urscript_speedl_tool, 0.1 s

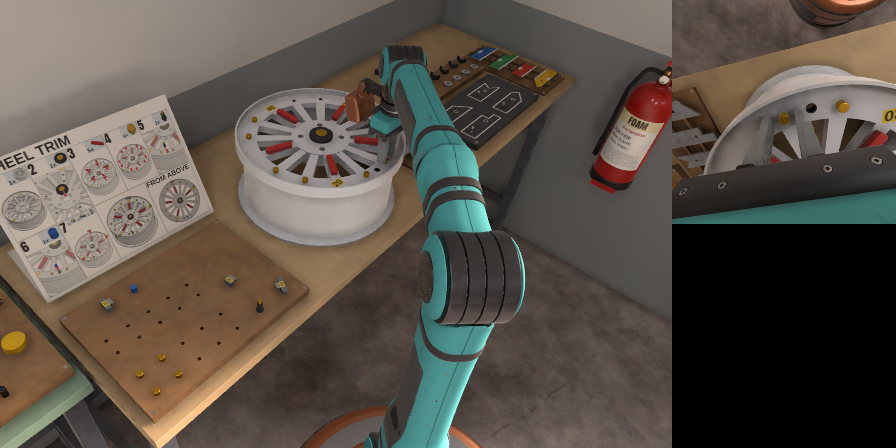R 177 745 1002, 0 100 0, -65 0 -76, 28. Base. Camera 919, 6 70 71, 100 -8 0

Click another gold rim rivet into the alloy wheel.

speedl(in_tool([-0.010, 0.115, -0.085, 0.00, 0.00, 0.00]), a=5)
rq_move(191)
set_base([0.000, 0.000, 0.00])
